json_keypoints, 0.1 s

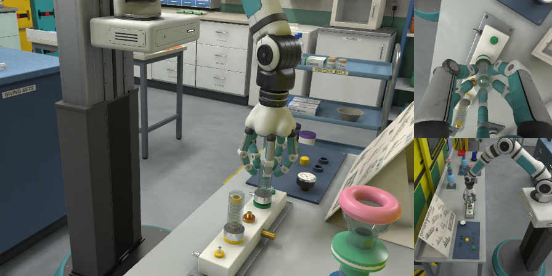R 544 -274 126, 0 0 -100, 81 -58 0, 37, tips 0 -27 146, 26 -8 146, 15 21 146, -16 22 146, -26 -8 146. Base. Camera 720 -1065 515, -35 86 -38, 92 39 4
{"arm": {"points": [544.8, -274.0, 246.1, 521.2, -257.2, 126.2, 567.6, -290.7, 126.0], "thumb": [0.0, -26.8, 146.4], "index": [25.7, -8.0, 146.3], "middle": [15.4, 21.2, 146.5], "ring": [-15.8, 21.7, 146.2], "little": [-25.7, -8.1, 146.4]}, "base": [0.0, 0.0, 0.000]}

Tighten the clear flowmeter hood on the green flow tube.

{"arm": {"points": [545.2, -273.5, 246.2, 516.2, -268.8, 126.4, 573.2, -278.3, 126.1], "thumb": [0.0, -27.4, 146.2], "index": [26.0, -8.7, 146.6], "middle": [15.9, 21.7, 146.6], "ring": [-15.9, 21.8, 146.1], "little": [-25.6, -8.0, 146.5]}}
